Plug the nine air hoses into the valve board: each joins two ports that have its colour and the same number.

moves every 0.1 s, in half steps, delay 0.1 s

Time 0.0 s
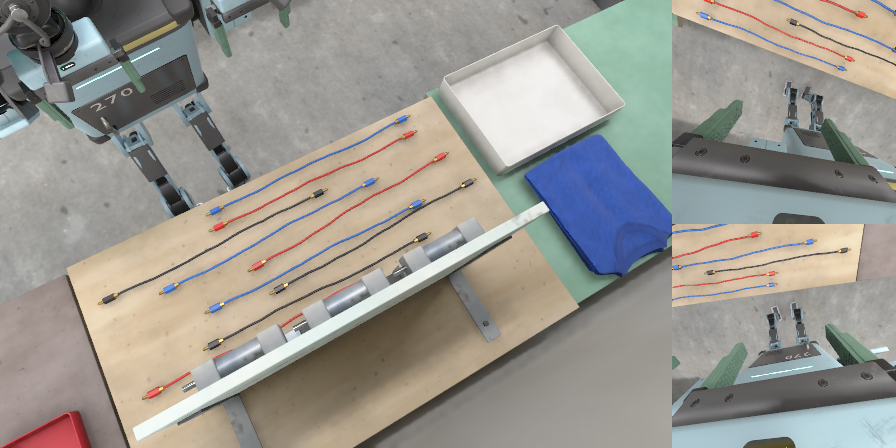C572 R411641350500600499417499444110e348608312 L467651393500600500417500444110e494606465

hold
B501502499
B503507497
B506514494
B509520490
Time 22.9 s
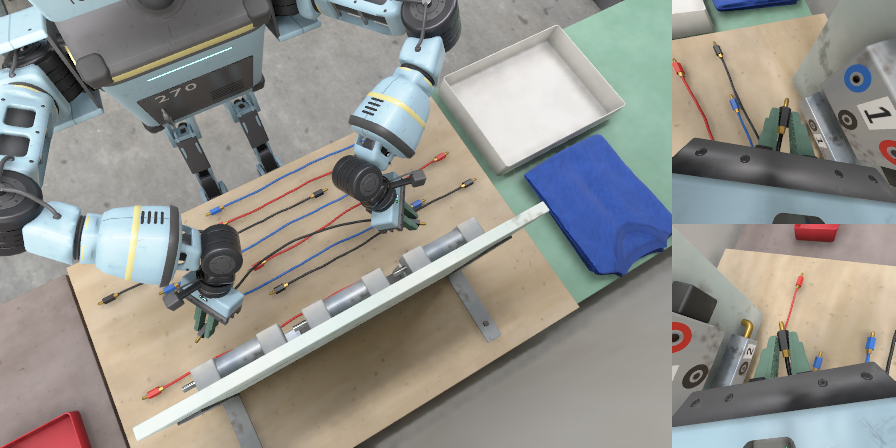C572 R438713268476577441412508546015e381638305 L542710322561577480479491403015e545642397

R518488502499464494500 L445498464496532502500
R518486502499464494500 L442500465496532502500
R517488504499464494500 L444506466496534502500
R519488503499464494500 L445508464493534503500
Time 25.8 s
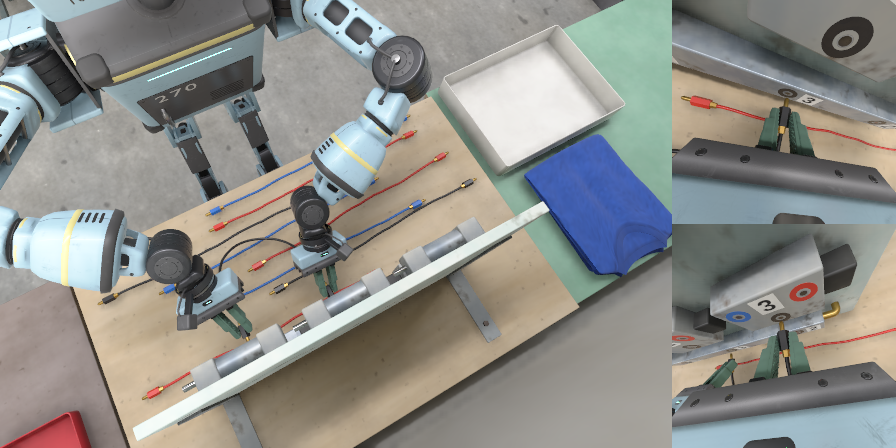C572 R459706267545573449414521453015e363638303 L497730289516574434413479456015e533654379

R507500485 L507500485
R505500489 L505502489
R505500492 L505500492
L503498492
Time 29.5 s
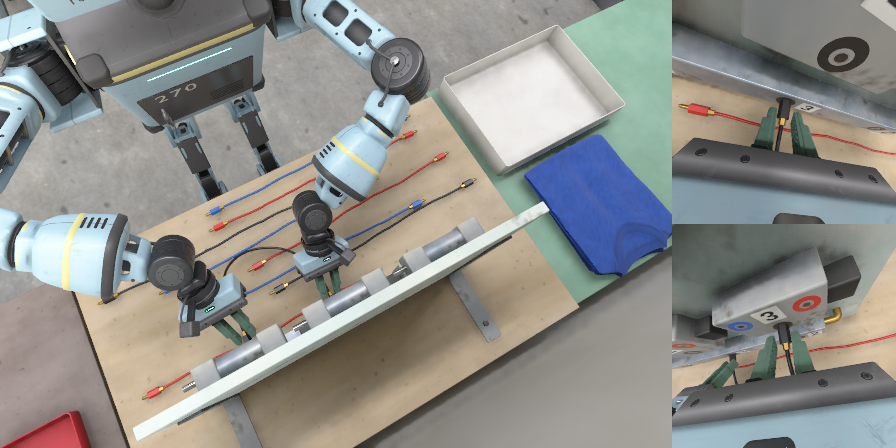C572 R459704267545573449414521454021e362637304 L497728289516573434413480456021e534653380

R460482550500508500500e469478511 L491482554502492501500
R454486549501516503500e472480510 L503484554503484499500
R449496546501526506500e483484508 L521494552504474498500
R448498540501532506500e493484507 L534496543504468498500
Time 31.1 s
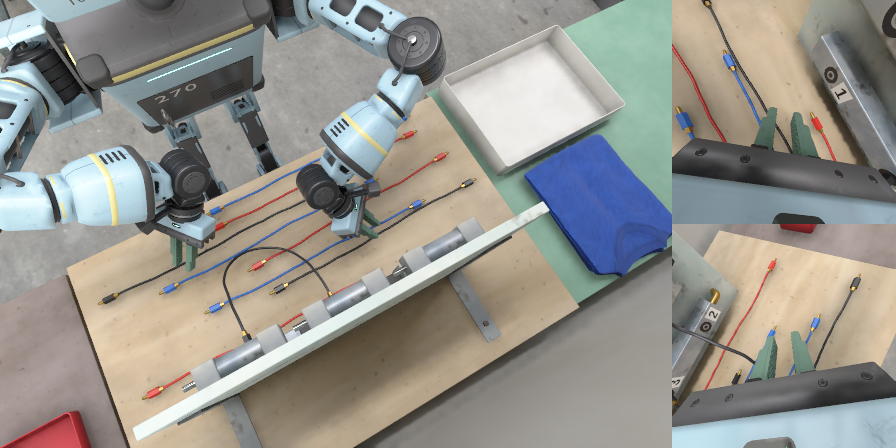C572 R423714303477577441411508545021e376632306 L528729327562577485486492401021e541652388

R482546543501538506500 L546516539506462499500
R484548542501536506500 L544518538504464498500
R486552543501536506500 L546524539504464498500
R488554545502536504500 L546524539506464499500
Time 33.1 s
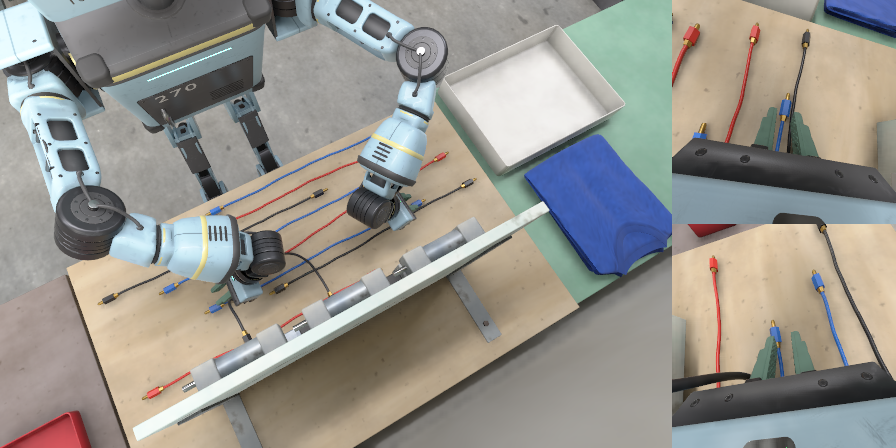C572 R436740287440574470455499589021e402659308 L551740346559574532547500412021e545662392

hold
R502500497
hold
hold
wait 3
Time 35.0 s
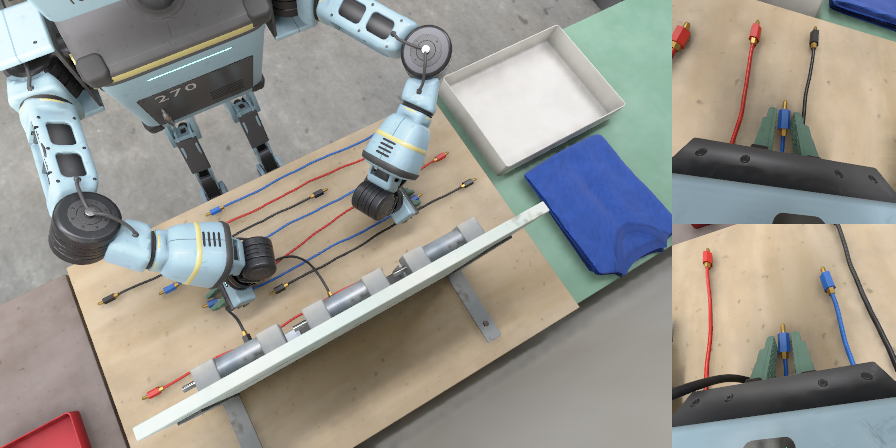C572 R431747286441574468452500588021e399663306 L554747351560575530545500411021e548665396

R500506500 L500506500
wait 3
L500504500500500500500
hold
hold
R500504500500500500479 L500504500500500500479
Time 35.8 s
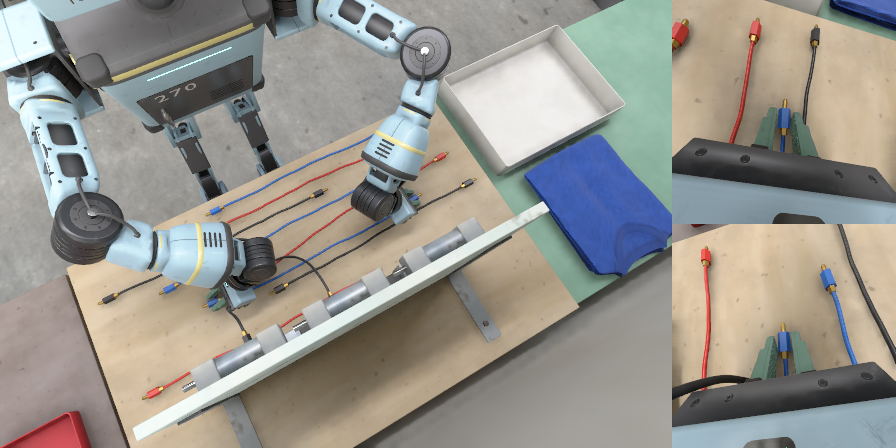C572 R431747286441574468452500588021e400663306 L554747351560574530545500411021e548665396

hold
hold
hold
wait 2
R501494498 L501494498
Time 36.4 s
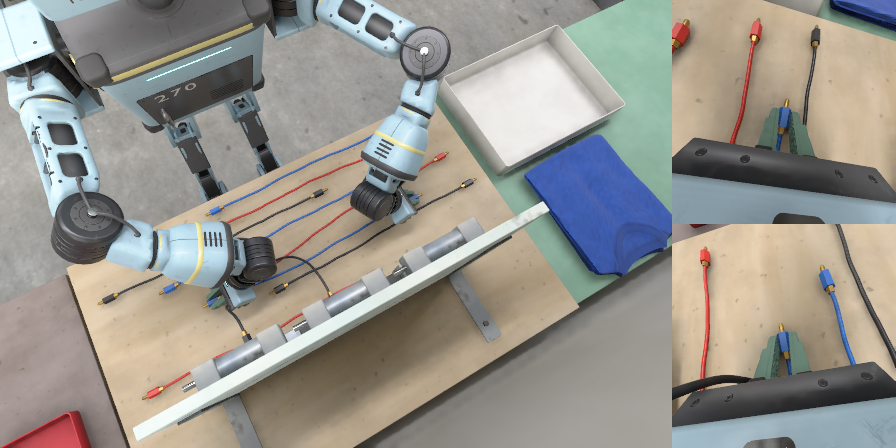C572 R431747286441574468452500588015e400663306 L554747352560574530545500411015e548665396

R503480499 L499480497
R504458500 L495458497e502470504
R504442505 L491442499
R500438514 L487440508
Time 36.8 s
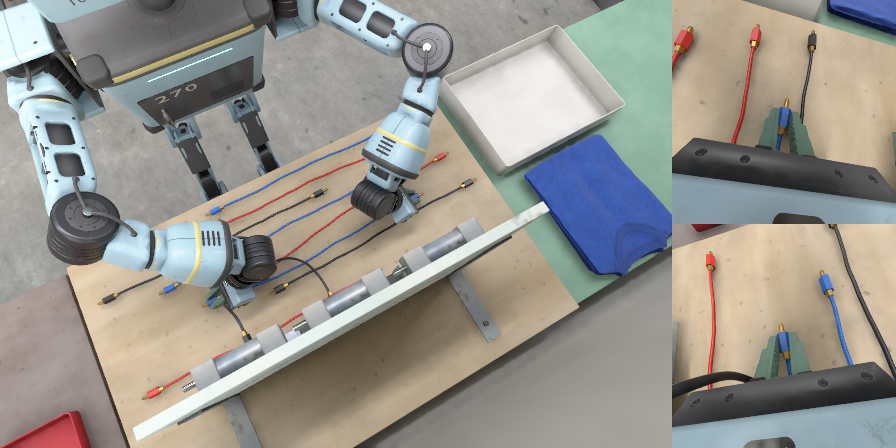C572 R431741286441574468452500588015e398658306 L554741351560574530545499411015e549660397

R495442526 L483444520
R484458542 L473458538502500501500
R474470555e479466499 L466472552
R469482566e484474499 L463482564
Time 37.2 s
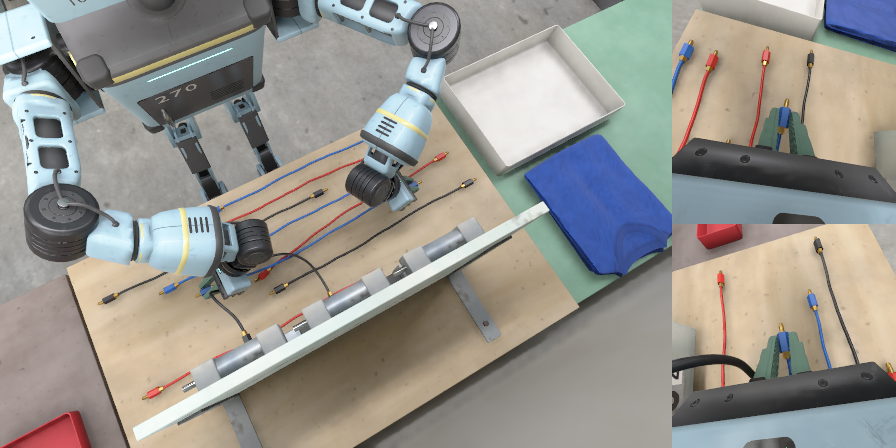C572 R429730294441574468452500588015e394650305 L549730357560574530544500410015e551654403

R466486571e482480498 L461486568
R465490573e487486499 L460490569
R465488568500500500500e488484500 L460488565500500500500
R471484553499496497500 L459484545497504501500
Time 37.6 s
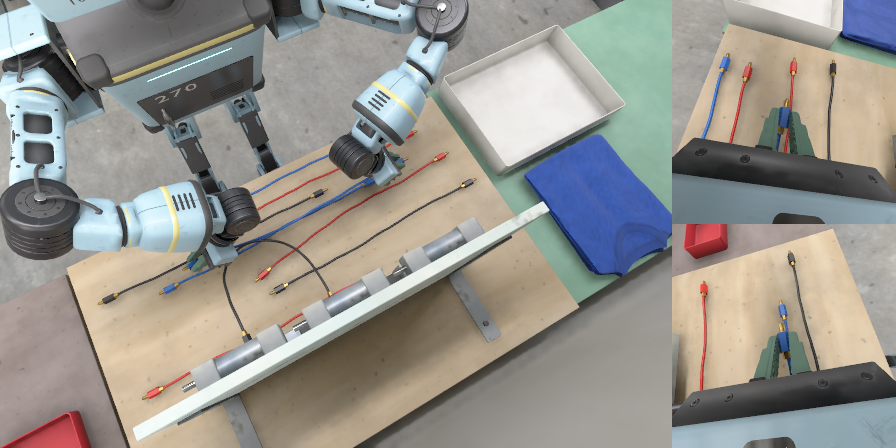C572 R422727309442575468452500588015e391646305 L541727372560574529544500410015e554653410

R478474534499490494500 L458474521493510503500
R488466507498484489500 L458462484490516505500
R498460482496478483500 L459452457484522506500e485464486
R503456466494474480500 L458448437481526507500e478438479
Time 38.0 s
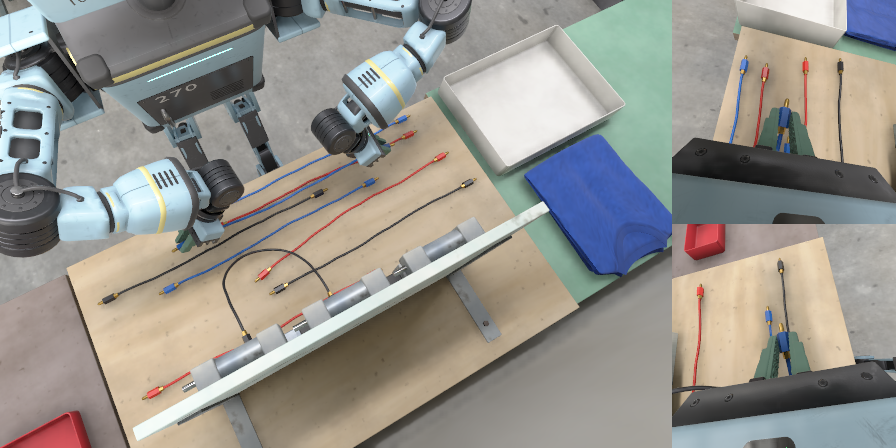C572 R418720314450577461444506582015e384639305 L532720373561577519536494407015e553648410

R506454458492470478500 L457444427478530508500e474444481
R508450455492470478500 L457442422478530508500e480458487
R508454458494470480500 L458446425478530508500e483470489
R514458459494470480500 L456446424478530508500e485474490
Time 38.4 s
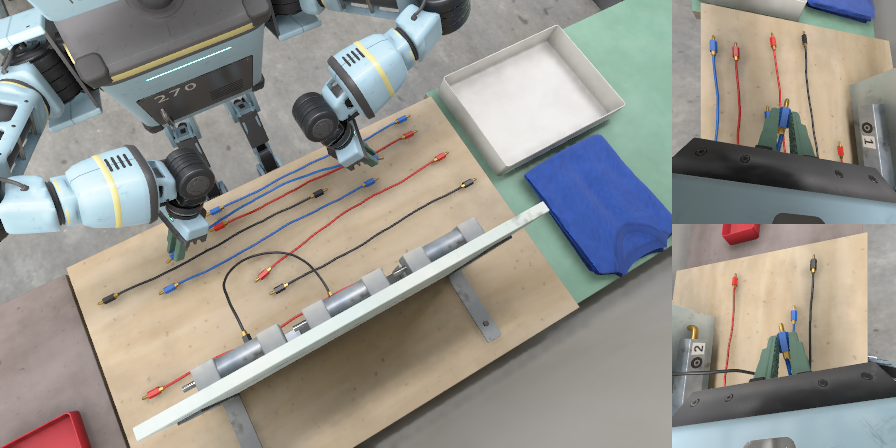C572 R419710305473582449429519568015e368632306 L522708358558581493515481403015e549637407

R521460461492470478500 L453446422477530506500e483478486
R526468467492470478500 L448456421478530508500e481484481
R536474471492470478500 L446460422478530508500e481488478
R543480473494470480500 L444462421478530508500e486500477
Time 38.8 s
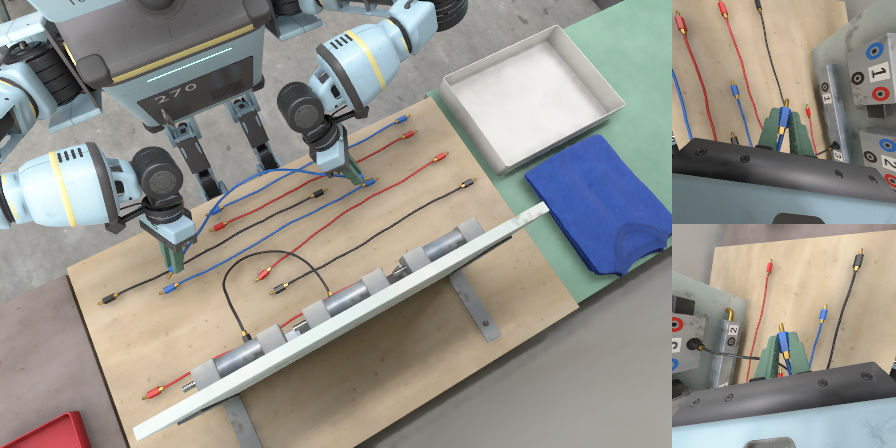C572 R424702297499581441420535549015e355631307 L511697341549581468495466406015e545633403

R547484476494470480500 L443466423478530508500e486506474
R546486477492470478500 L441466421477530506500
R546484477494470477500 L441462421477530506500
R547488478494470477500 L441466421478530508500
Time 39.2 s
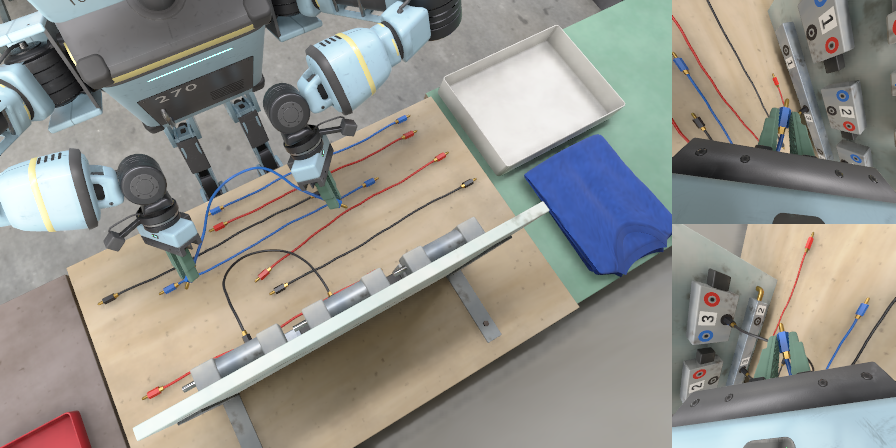C572 R435699292525576440418550528015e348635306 L498689324535576445477450416015e542634397

R550488478494470477500 L441466421478530508500
R552492479494470480500 L440468423478530508500
R555494478492470478500e488522497 L439468425477530506500e484508473
R555498481494470477500 L437470424477530506500e481510471
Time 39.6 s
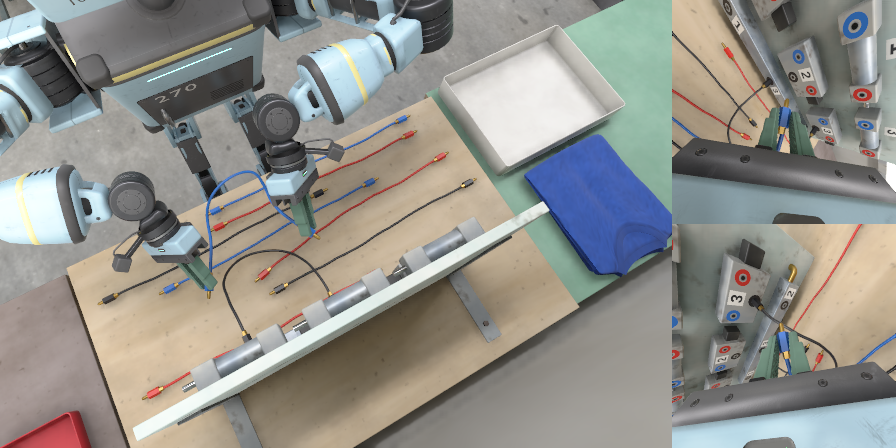C572 R446696287550567446423563507015e344640306 L484682307516568428463437432015e538636391

R555500481494470477500 L437470424478530508500e482514469
R555502481492470478500 L439472425478530508500e482518469
R557502482494470480500 L440472428478530508500
R553500484494472480500 L444472433480526506500
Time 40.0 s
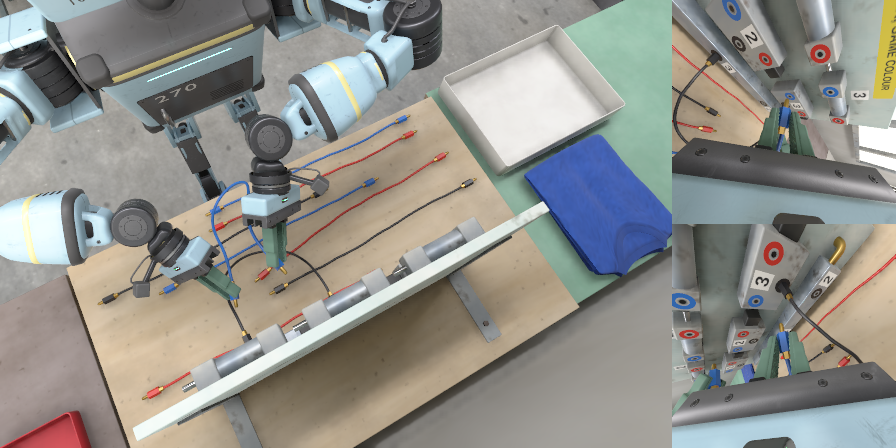C572 R458697283572555457435575487015e345647303 L470675290495555417453425453015e534639384

R546498487495476482500 L452474442481524507500
R533502490497484486500 L463484457487518506500
R520500494498490492500 L478490471491510503500
R509500497498494496500 L490494486
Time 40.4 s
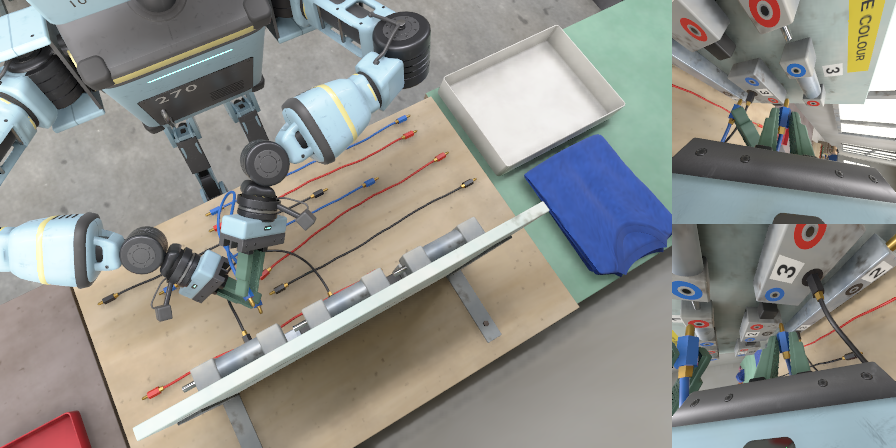C572 R467697280583544467447581476015e347652302 L461670279480545413450419470015e530643379

R503500499 L497498498500502500500
hold
L502502501500500500500
hold
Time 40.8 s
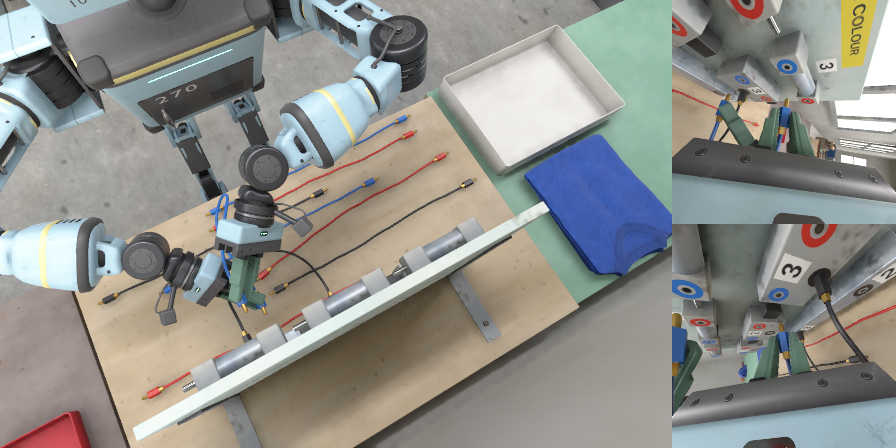C572 R468696280584543468449582474015e347653302 L460670278479544413450418471015e530643379

hold
hold
R500498493 L507500497
R500498486 L515500491
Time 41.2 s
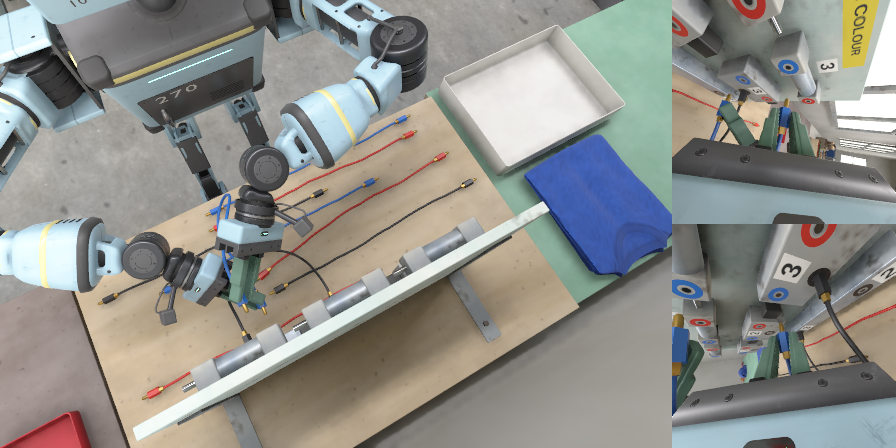C572 R468696280584543468448582474015e347653302 L460670278478544413450418471015e530643379

R502498475 L524500485500502500500e506498506
R502498468502498501500 L528500482e506498506
R502496471 L528500482498502499500e504496505
R502500475 L523504484
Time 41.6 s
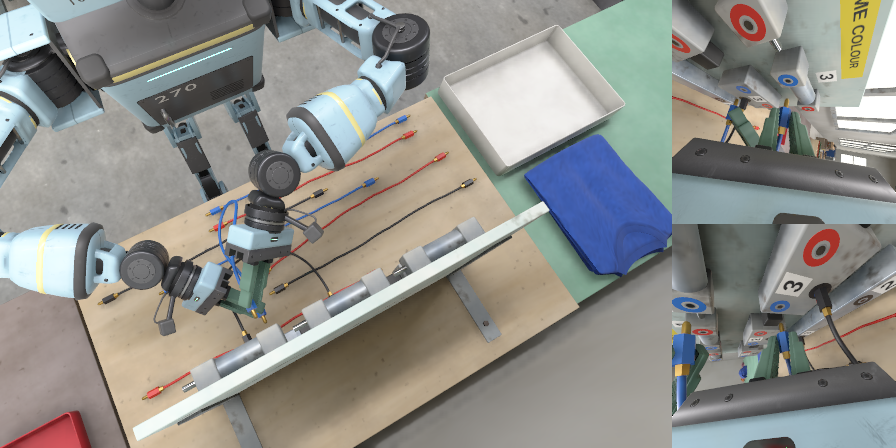C572 R468696275585544470448582474015e349649302 L465670275478544413450418472015e531643381

R503500481 L514498485
R505498484 L509498487
R507500485 L506498487
R509500487 L506500487
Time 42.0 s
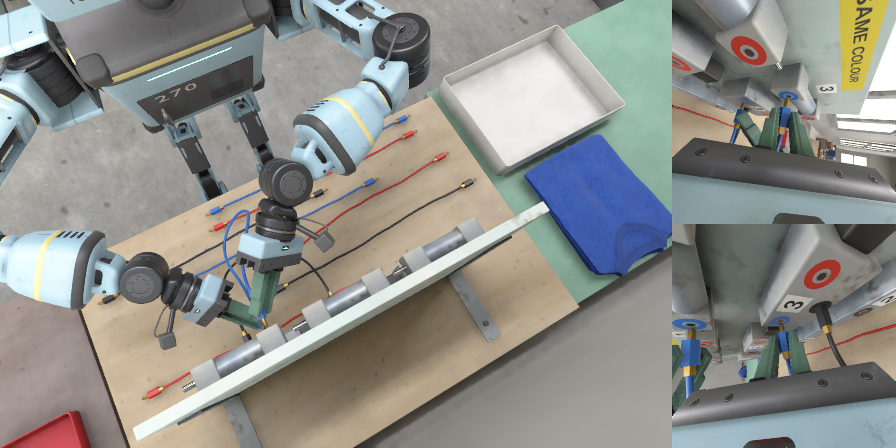C572 R469696270585544470448582474015e351647302 L468670272478543413449418472015e531643380

R505498492 L505500489
R504498491 L504500493
L504500493499500502500
hold
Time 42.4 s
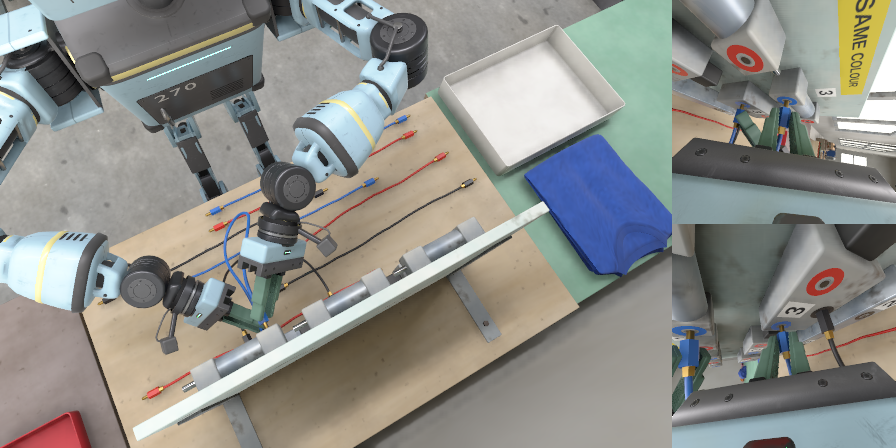C572 R469696270584545470448582474015e352646302 L469670271477544413449418472015e531643380

hold
L507500485
L510500480
L511500476498498499500
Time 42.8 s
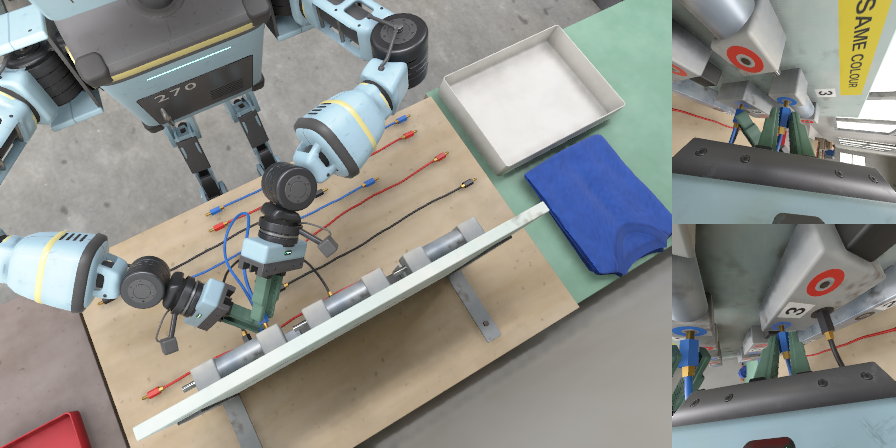C572 R469696270584545470448582474015e352646302 L469670270477543413450418473015e530643379

L512500474
L514500471497496498500
R505498492 L517500466
R507498485499500497500 L518500461496494500500
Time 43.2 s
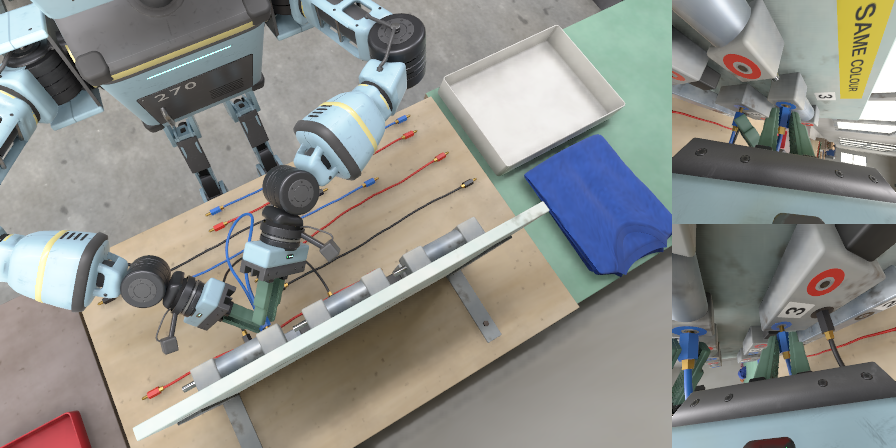C572 R469696270584545470448581475015e353646302 L470670269477544413449419472015e529643379

R510498480 L519500460
R515498474
R518500469497504498500 L516500468
R520500465 L509500479496498500500
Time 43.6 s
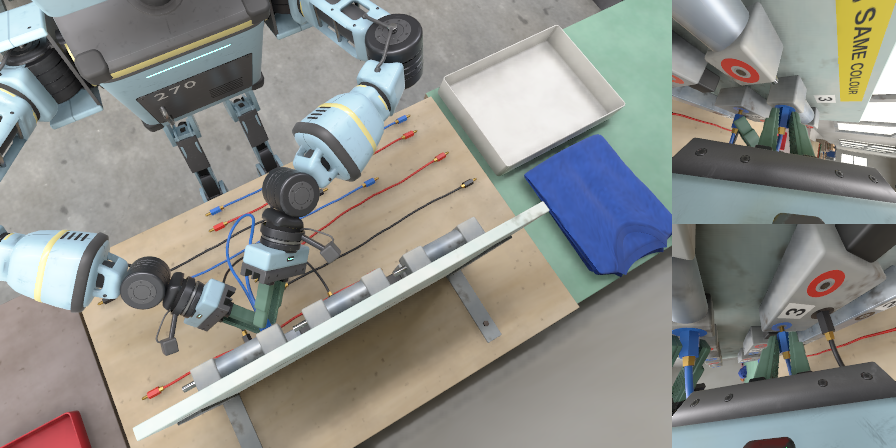C572 R470696269584545470448581475015e354646302 L470670268478544413449419472015e529643378

R518500464498504496500 L502500494497500501500
R521500461 L500500496
R522500459495506497500
L500500496
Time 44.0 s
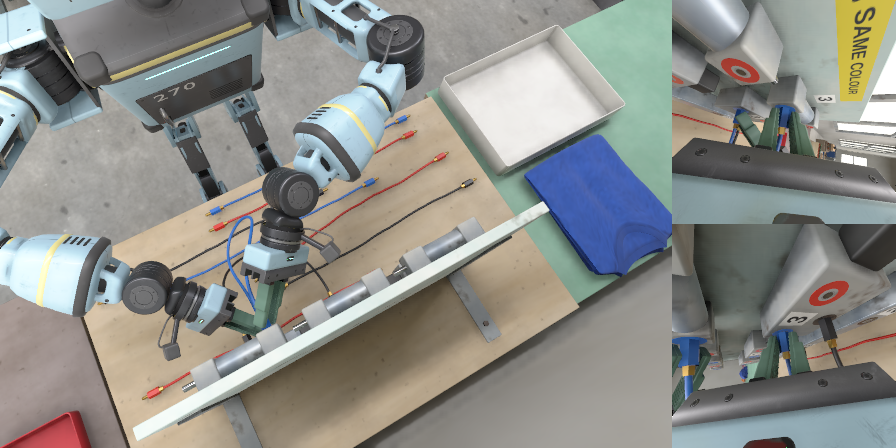C572 R471696267585544471449582475015e355646302 L470670268478543413449418472015e530644379

R516500468
R508498484496504500500 L498500499
R498498499497502501500e492498502 L498500503
R499498502e494498501
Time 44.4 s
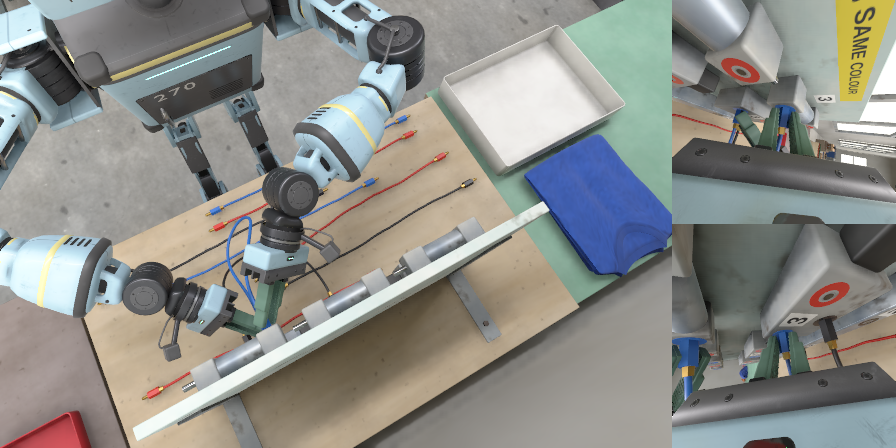C572 R471696267585544470449582474015e354646302 L470670268478543413449418473015e530644379

R499498502e498506499
hold
R499498502
hold
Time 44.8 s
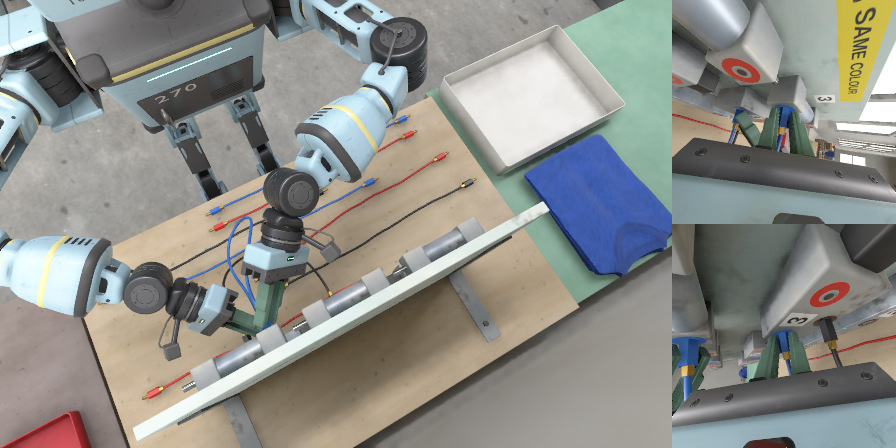C572 R471696267585544470449582474015e354646302 L470670268477543412450418473015e530644379

hold
R498498503500500500512 L498500503502500501519
hold
hold
hold
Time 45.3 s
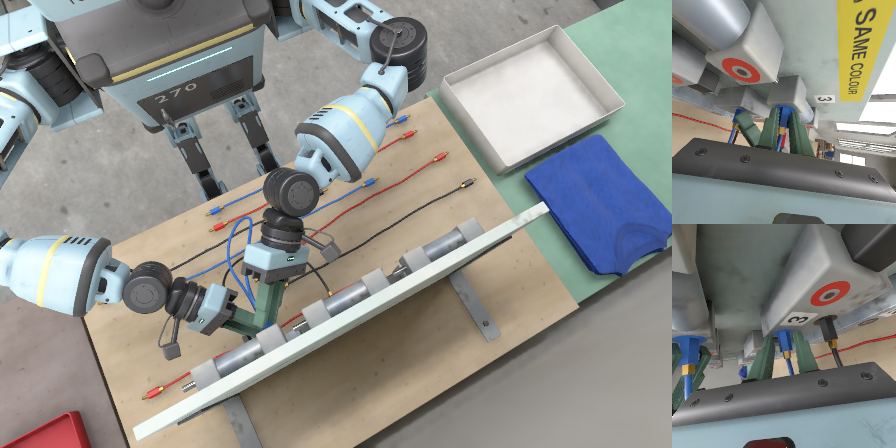C572 R471696267585544470449582474027e354646302 L470670268477543413450418473015e530644379

hold
hold
R500500500
hold
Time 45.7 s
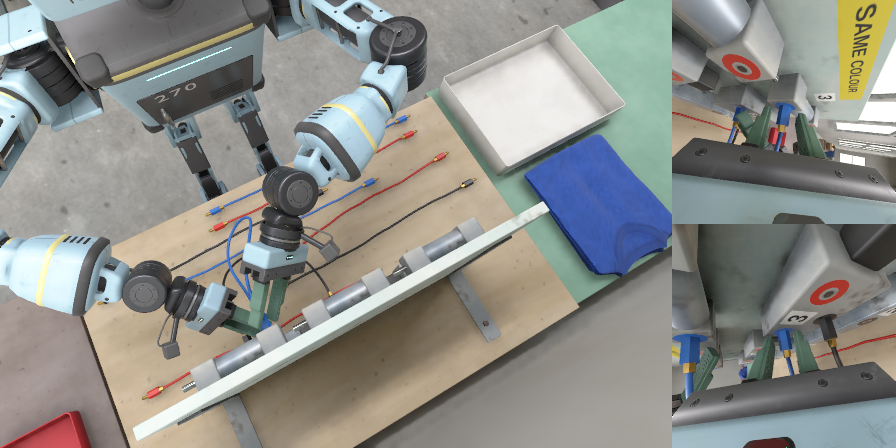C572 R470696268585544470449582474027e354646302 L470670269477543413450418473034e530644379

R498500503 L500500504
R491498511 L497496515
R479494522 L494492532
R466490535 L488490547
R457486541 L484484558e521484526
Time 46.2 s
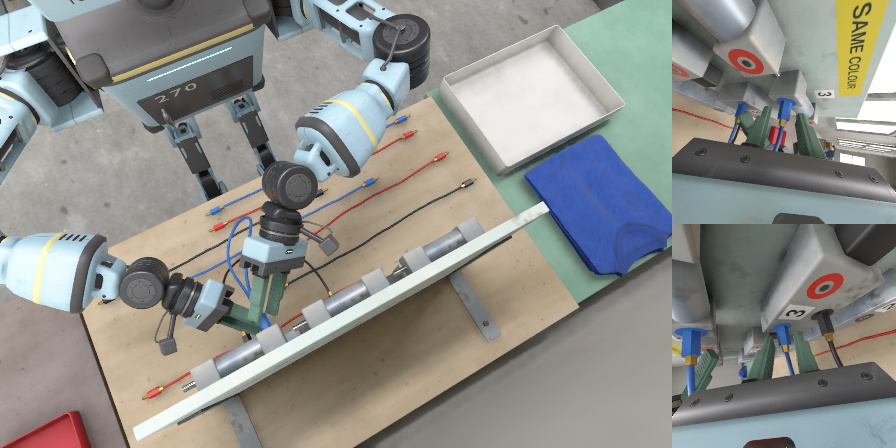C572 R467695271585544470449582474027e348647303 L469669274477543413450418472034e533643382

R455486544 L480476564e519478526
R456486543 L479472565501500498500e514472526
R458490535502502501500 L480470561
R458496521501506506500 L490480553504496498500
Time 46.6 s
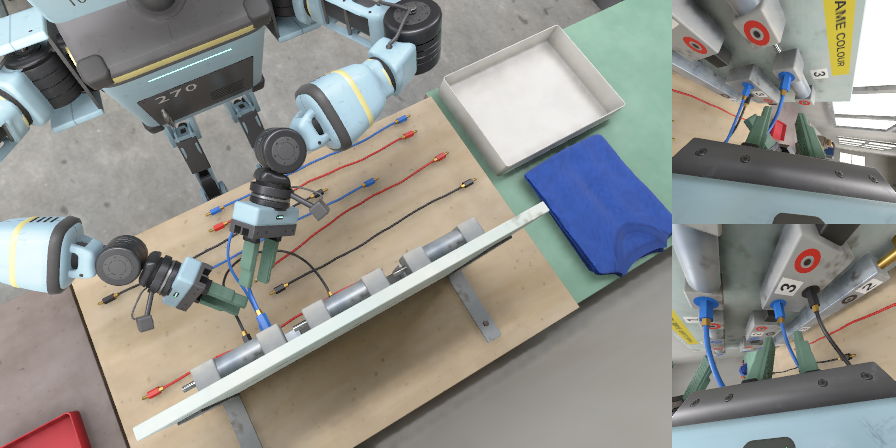C572 R457692280585544469449582474027e336647306 L465664287478543413449418473034e536638388

R460512507502512511500 L509506544510490495500
R462522492504518517500 L528526537513486492500
R461532479504524519500e504480505 L546548532516484489500
R462538473505526522500e512480500 L558562528519482489500
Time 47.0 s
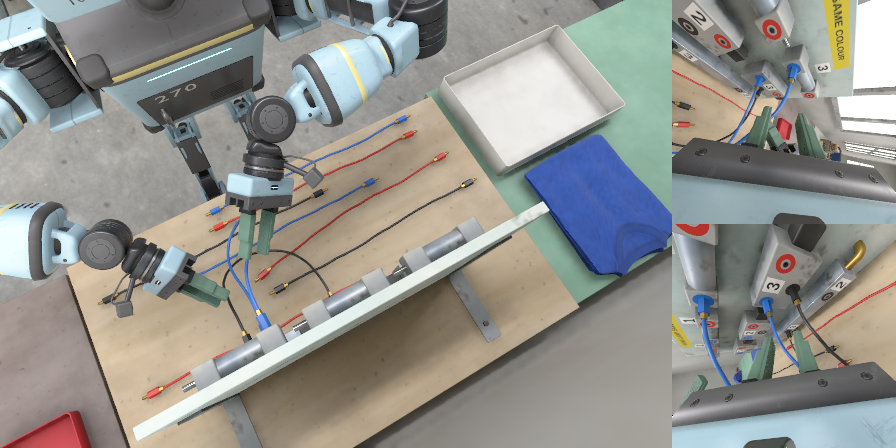C572 R448695280576552462439577482027e333644308 L468666297487550415448423463034e539635392

R462540471504526524500 L561564527520480487500
R460538469504528524500 L561564527519478486500
R459540471504528524500e515508491 L561568527519480486500
R460538469504528524500e521510490 L559566526520480487500
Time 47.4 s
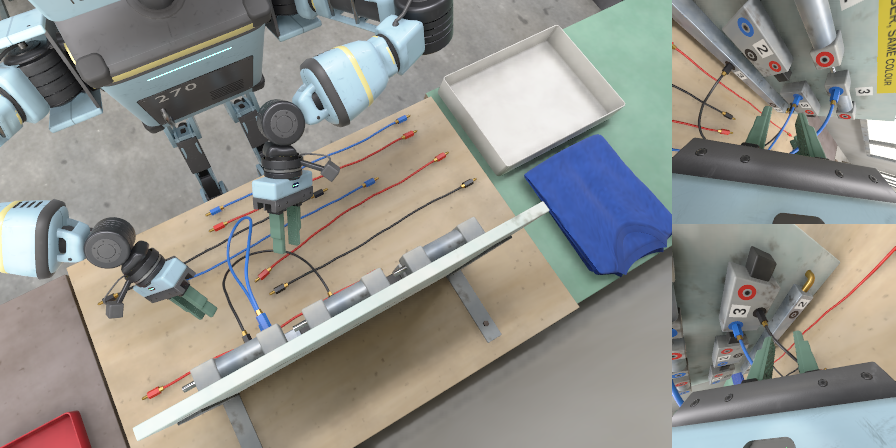C572 R441703275560563451426567496027e336643308 L480678302503561421448433447034e540636393

R461542468505528525500 L557566525520478487500e499504497
R462540466504528524500 L554564523519478486500e497504493
R462538466504528524500 L552566522519480486500e495508490
R462540466504528524500 L551566521520480487500
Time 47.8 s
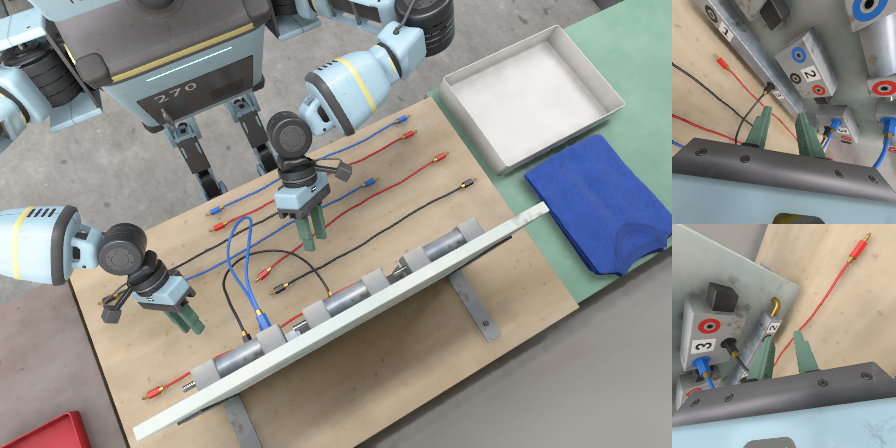C572 R432712267533574442415550516027e343643305 L494695308523571434452449428034e541638393

R465538466504528524500 L551562521519480489500
R463540464505528522500e538522486 L550564523520480487500
R465538466505528522500e533530486 L548564522519480486500
R463540464504528524500 L546564520519478486500
